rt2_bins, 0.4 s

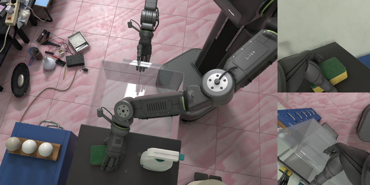R 441 -58 846, 65 75 14, 9 11 -99, 81, tips 13 -10 103, 18 85 105, 4 89 105, -11 90 102, -23 85 87. L 757 219 907, 45 -2 -89, -49 -84 -23, 81, tips 13 10 103, 18 -89 104, 3 -89 105, -11 -90 102, -24 -88 86. Camera 723 362 1804, -20 -29 -93, -85 53 2

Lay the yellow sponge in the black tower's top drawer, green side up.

0 101 97 135 128 128 128 0 128 128 128 128 128 128 128 128 128 128 128 128 128 128 128 128 127 127 128 128 128 65 128 119 128 128 136 129 128 136 128 128 138 128 128 135 131
